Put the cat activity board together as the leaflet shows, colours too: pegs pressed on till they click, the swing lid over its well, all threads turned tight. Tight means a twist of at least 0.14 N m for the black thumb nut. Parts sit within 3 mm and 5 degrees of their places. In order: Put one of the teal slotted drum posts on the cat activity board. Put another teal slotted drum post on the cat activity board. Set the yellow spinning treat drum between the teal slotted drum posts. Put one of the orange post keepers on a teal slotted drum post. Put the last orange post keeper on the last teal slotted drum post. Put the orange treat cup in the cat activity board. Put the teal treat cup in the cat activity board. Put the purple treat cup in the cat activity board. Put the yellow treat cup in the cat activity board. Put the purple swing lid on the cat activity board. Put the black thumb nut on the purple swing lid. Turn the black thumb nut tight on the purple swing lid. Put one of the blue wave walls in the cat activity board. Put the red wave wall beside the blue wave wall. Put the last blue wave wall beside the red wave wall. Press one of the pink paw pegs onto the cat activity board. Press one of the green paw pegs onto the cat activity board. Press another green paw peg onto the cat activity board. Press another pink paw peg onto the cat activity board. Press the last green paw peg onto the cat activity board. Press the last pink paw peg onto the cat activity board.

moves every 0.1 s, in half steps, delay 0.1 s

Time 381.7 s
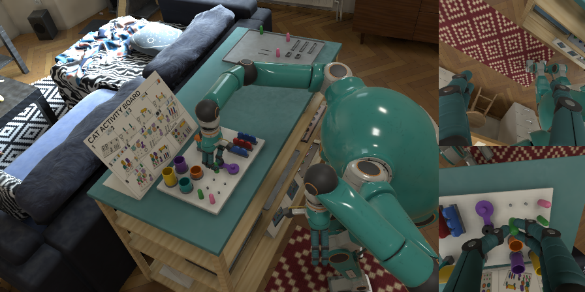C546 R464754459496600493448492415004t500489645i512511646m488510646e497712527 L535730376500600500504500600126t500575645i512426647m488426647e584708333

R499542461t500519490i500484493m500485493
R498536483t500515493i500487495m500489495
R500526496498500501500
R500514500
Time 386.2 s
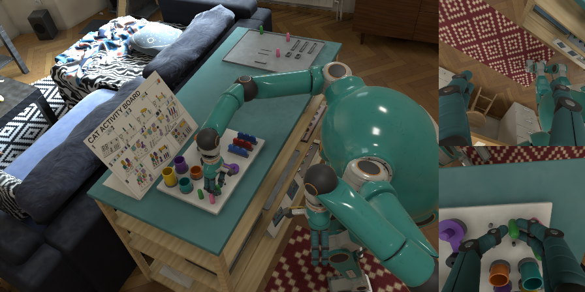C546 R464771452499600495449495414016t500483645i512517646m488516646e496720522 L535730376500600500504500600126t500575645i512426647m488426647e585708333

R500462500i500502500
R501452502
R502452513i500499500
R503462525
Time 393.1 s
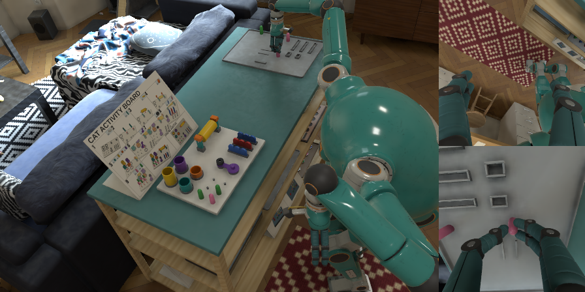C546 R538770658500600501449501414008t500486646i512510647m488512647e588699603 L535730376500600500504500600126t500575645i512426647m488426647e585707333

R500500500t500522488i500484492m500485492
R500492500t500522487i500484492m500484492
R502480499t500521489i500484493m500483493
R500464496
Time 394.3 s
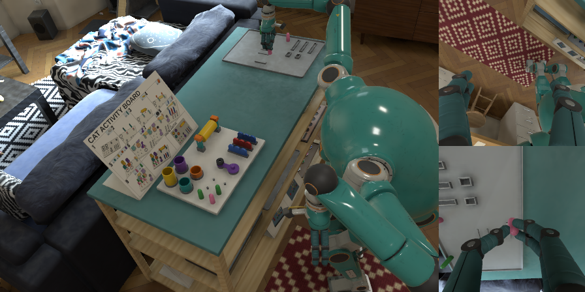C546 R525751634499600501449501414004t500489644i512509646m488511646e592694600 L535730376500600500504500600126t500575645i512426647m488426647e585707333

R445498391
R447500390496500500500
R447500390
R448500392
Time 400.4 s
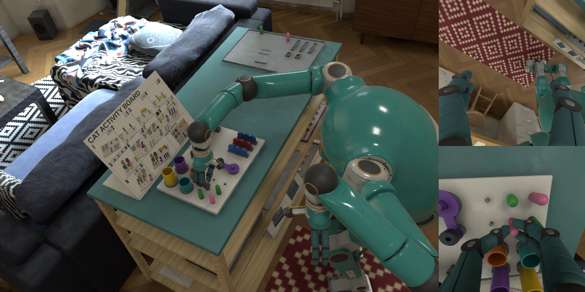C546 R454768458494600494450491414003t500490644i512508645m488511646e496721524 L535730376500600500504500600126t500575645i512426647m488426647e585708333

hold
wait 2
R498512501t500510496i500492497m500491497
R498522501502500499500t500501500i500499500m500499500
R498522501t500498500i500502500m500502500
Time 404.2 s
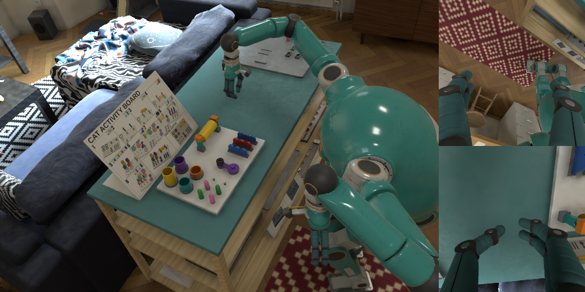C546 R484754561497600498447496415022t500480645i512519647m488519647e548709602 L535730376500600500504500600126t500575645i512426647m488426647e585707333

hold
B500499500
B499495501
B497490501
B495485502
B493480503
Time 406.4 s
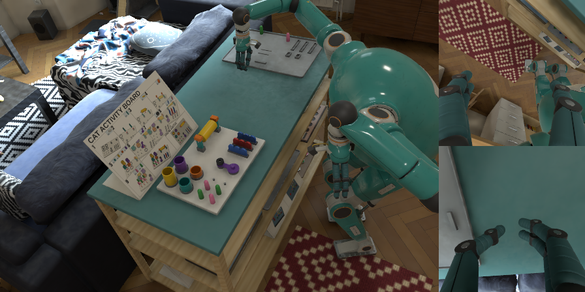C546 R496754608497600497451496413022t500480645i512519647m488519647e558709652 L558730426500600500499500600126t500575645i512426647m488426647e609707385

B499496500
hold
hold
R501492502
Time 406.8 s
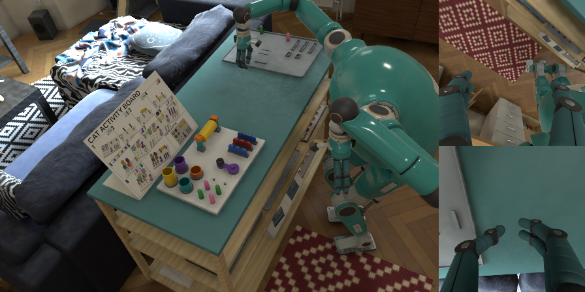C546 R497754610497600497452496413022t500480645i512519647m488519647e559709654 L558730428500600500499500600126t500575645i512426647m488426647e610707388

R503484510
R506478526
R511478546
R516484570
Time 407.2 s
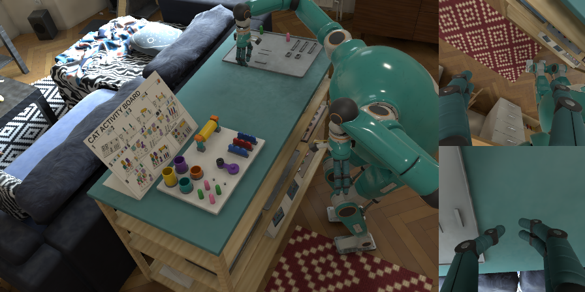C546 R497751613497600497452496413022t500480645i512519647m488519647e560708654 L558730428500600500499500600126t500575645i512426647m488426647e610707388

R521494590502502499500
R526498603
R526500609
R526500614
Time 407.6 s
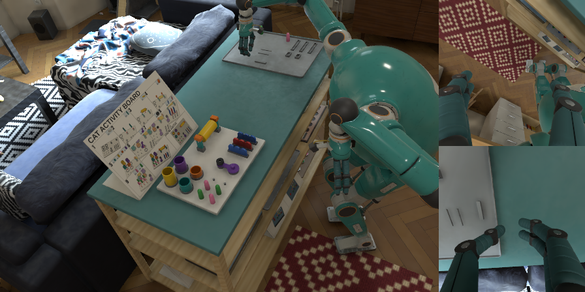C546 R502749631497600498451497413022t500480645i512519647m488519647e572705658 L558730428500600500499500600126t500575645i512426647m488426647e610707388

R526500614501502497500
R526500614
R526500614
R526500614
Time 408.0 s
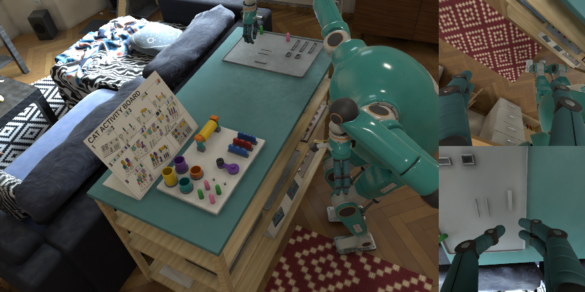C546 R508749659499600498450498413022t500480645i512519647m488519647e584700658 L558730428500600500499500600126t500575645i512426647m488426647e610707388

R526500614
R526500614504502498500
R526502614
R525506615
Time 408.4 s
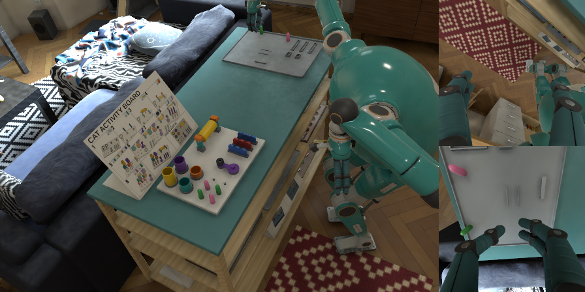C546 R514749681499600499449499414022t500480645i512519647m488519647e584700658 L559730428500600500499500600126t500575645i512426647m488426647e610707388

R525510612
R523518602
R517528590504502500500
R513540567
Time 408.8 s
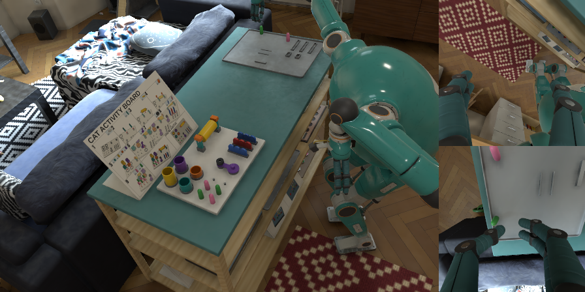C546 R519751705500600499449499414022t500480645i512519647m488519647e577705659 L558730428500600500499500600126t500575645i512426647m488426647e610707388

R508544543
R503534521
R500522509
R499510503
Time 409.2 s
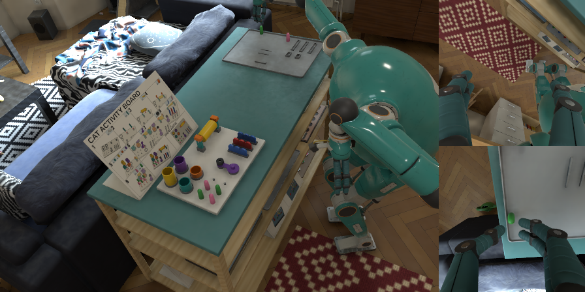C546 R522760715500600501448501414022t500480645i512519647m488519647e570710658 L558730428500600500499500600126t500575645i512426647m488426647e610707388

R498506501500500500500
hold
R499500498
hold
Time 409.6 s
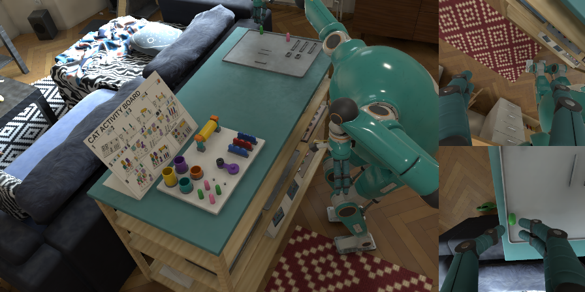C546 R522761716500600501449501414022t500480645i512519647m488519647e570711658 L558730428500600500499500600126t500575645i512426647m488426647e610707388

hold
hold
R499504503
R498510505
R498524505
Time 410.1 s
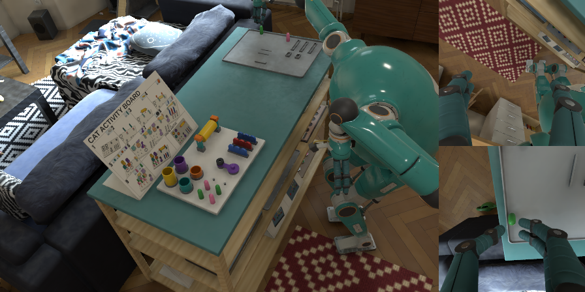C546 R522761716500600501448501414022t500480645i512519647m488519647e570711658 L558730428500600500499500600126t500575645i512426647m488426647e610707388

R499534503
R500536500
R500530500500502500500
R500522500
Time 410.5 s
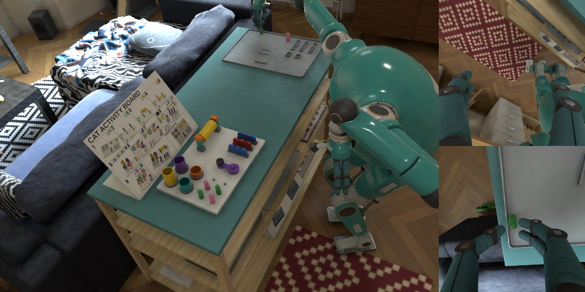C546 R521767716500600501449501414022t500480645i512519647m488519647e570712659 L558730428500600500499500600126t500575645i512426647m488426647e610707388

R500514500
R500508500
hold
hold
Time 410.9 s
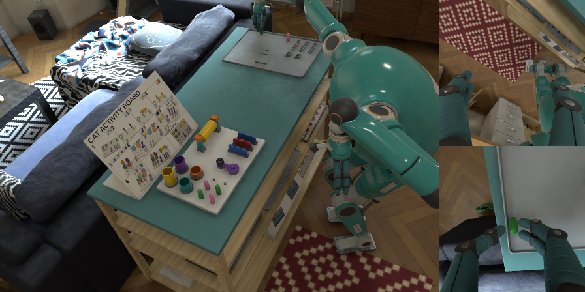C546 R521771716500600501448501415022t500480645i512519647m488519647e570713659 L558730428500600500499500600126t500575645i512426647m488426647e610707388

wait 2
Rt500505500i500495500m500495500
R501500502
Ri500495500m500494500
Rt500505500i500495500m500494500
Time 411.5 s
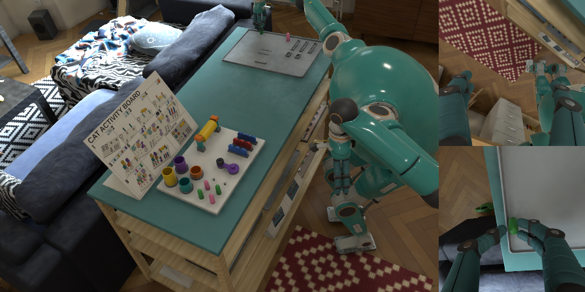C546 R522771717500600501448501415015t500484645i512515647m488515647e570713659 L558730428500600500499500600126t500575645i512426647m488426647e610707388

Rt500504500i500495500m500494500
Rt500505500i500495500m500494500
Rt500501499i500499499m500498499
Rt500509496i500493497m500493497
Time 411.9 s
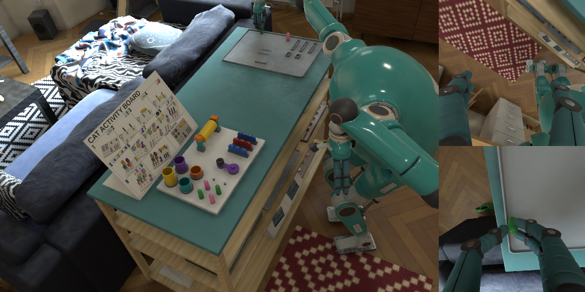C546 R521771716500600501448501415008t500486646i512512647m488511648e570713659 L558730428500600500499500600126t500575645i512426647m488426647e610707388

Rt500517491i500487494m500487493
Rt500523488i500482492m500482491
hold
R500492500
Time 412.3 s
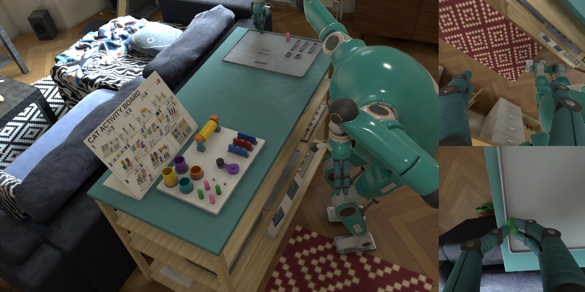C546 R521771717500600501448501415004t500489644i512511646m488510646e570713659 L558730428500600500499500600126t500575645i512426647m488426647e610707388

R502480499
R500462496
R499444494t500520490i500483492
R497428479
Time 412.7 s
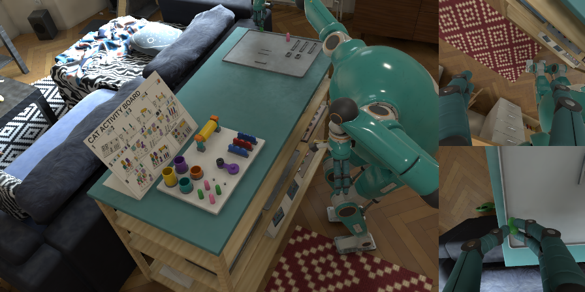C546 R521765716500600501448501415004t500489644i512511646m488510646e570712659 L558730428500600500499500600126t500575645i512426647m488426647e610707388

R493422463
R489426441500498500500
R485438418
R482454398
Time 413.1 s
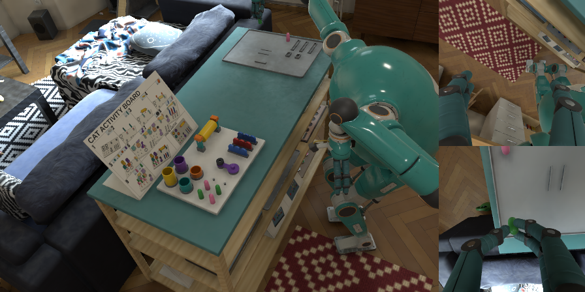C546 R519749706500600501448501414004t500489644i512511646m488510646e575706658 L558730428500600500499500600126t500575645i512426647m488426647e610707388

R479470383
R476486378
R476496376496498500500
R476500376
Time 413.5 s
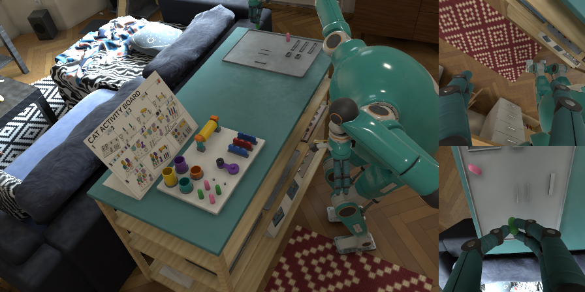C546 R515743681500600502449501414004t500489644i512511646m488510646e584699658 L559730428500600500499500600126t500575645i512426647m488426647e610707388

R476500376
R475502374
R475502374
R476500376496498502500
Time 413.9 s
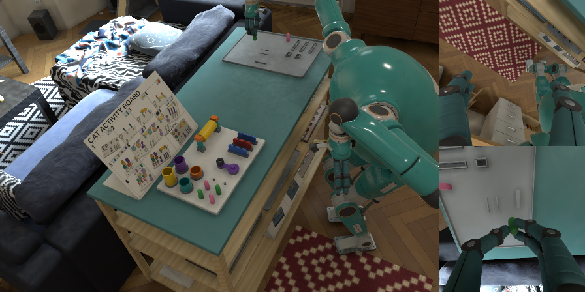C546 R509743654499600500449500414004t500489644i512511646m488510646e584699658 L558730428500600500499500600126t500575645i512426647m488426647e610707388

R474500377
R475502379
R475502379e424534490
R476500383e420526481
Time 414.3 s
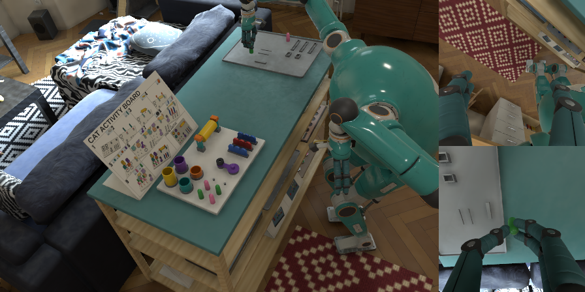C546 R504743628498600499450498413004t500489644i512511646m488510646e573705658 L558730428500600500499500600126t500575645i512426647m488426647e610707388

R478502391498498501500
R483512410
R486520434
R492522461
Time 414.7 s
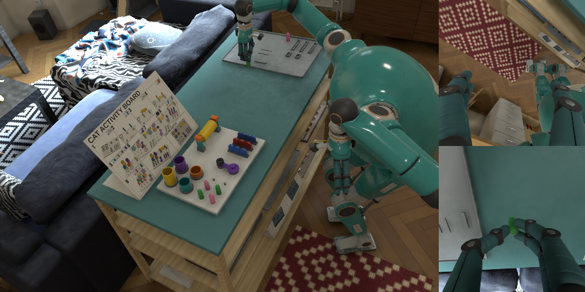C546 R499746605498600498451498413004t500489644i512511646m488510646e554711652 L558730428500600500499500600126t500575645i512426647m488426647e610707388

R497520484
R500512496
hold
hold
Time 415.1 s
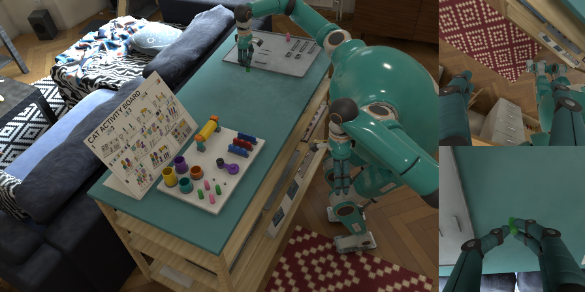C546 R499748602498600498451497413004t500489644i512511646m488510646e553712651 L558730428500600500499500600126t500575645i512426647m488426647e610708388

hold
B501501499
B504507498
B509514496
B513522494
B517528492
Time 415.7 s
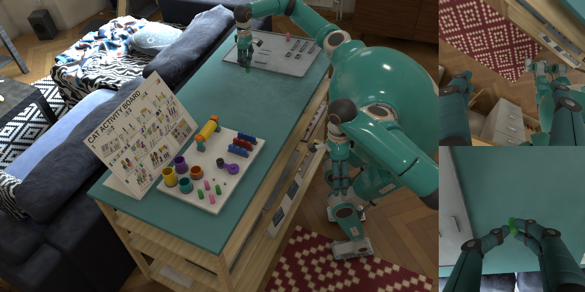C546 R498748601498600498450497413004t500489644i512511646m488510646e552712649 L557730426500600500499500600126t500575645i512426647m488426647e608708385

B519531491
B520532491
B520531491
B518529492
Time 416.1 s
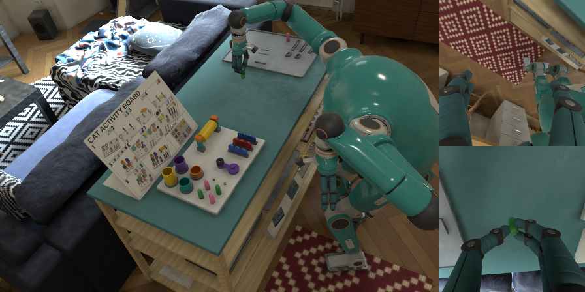C546 R492748590498600498448497415004t500489644i512511646m488510646e547712638 L546730415500600500502500600126t500575645i512426647m488426647e596708372

B515524493
B511518495
B507511497
hold
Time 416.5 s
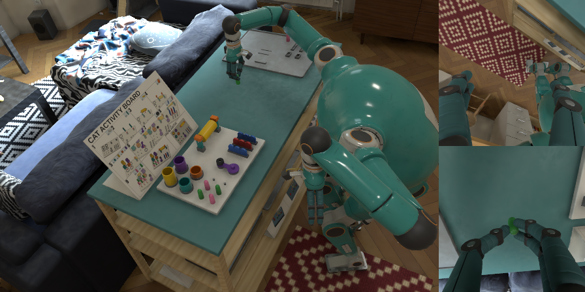C546 R487748582498600498446497416004t500489644i512511646m488510646e543712629 L537730405500600500504500600126t500575645i512426647m488426647e587708362

hold
hold
hold
hold
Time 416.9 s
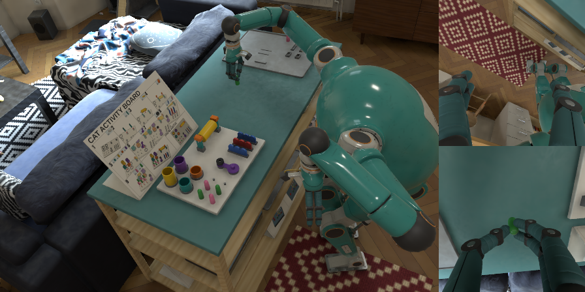C546 R486748582498600498446497416004t500489644i512511646m488510646e543712628 L536730405500600500504500600126t500575645i512426647m488426647e586708361

hold
Rt500519490i500482491
hold
hold
R499492498
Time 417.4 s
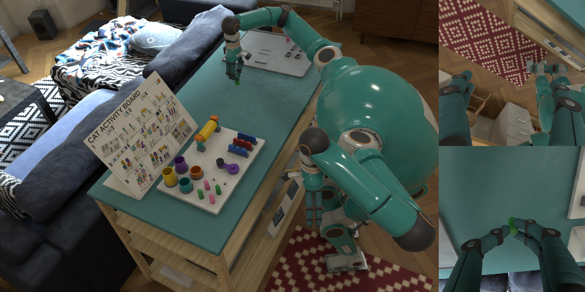C546 R486748581498600498446497416004t500489644i512510646m488510646e543712628 L536730404500600500504500600126t500575645i512426647m488426647e586708361

R498484492
R493478472
R488478452e460496477
R481486429e448486465
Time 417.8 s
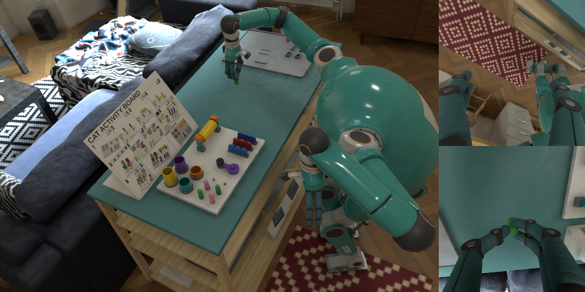C546 R485745577498600498446497416004t500489644i512510646m488510646e540712626 L536730405500600500504500600126t500575645i512426647m488426647e586708361

R476492409498498501500e438484455
R473496393e427488442
R472500387e427484433
R470500383e431482427
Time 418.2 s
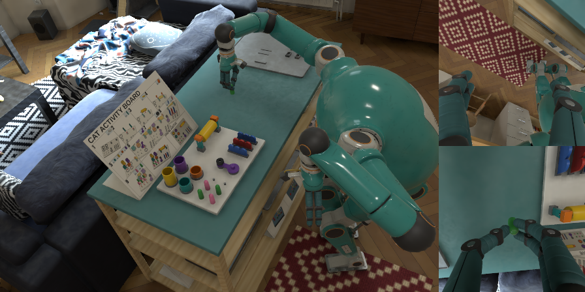C546 R480743557498600497447496415004t500489644i512510646m488510646e526710617 L536730404500600500504500600126t500575645i512426647m488426647e586708361

R470500383499500503500e435486420
R470500383497498504500
R471500385
R471500385
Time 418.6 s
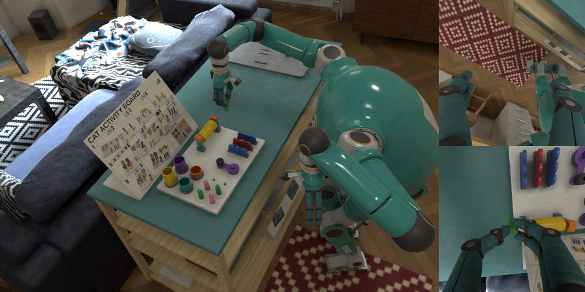C546 R474743532497600496448495415004t500489644i512510646m488510646e512707599 L536730404500600500504500600126t500575645i512426647m488426647e586708361

R470500383498500501500
R470500383
R471500385496498502500e475488394
R473504384
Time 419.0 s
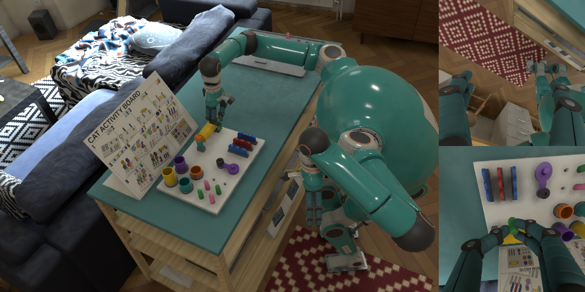C546 R467743507497600496448495415004t500489644i512510646m488510646e502706576 L536730404500600500504500600126t500575645i512426647m488426647e586708361

R471508385
R472518387
R473530393497500504500
R477542411
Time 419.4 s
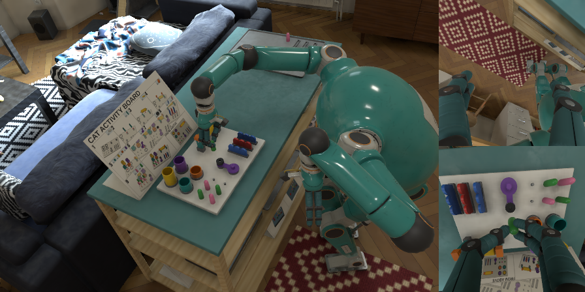C546 R461746482497600495448494415004t500489644i512510646m488510646e499706551 L536730404500600500504500600126t500575645i512426647m488426647e585708361

R483552433
R487558460498498501500e504524462
R492558479
R497542493
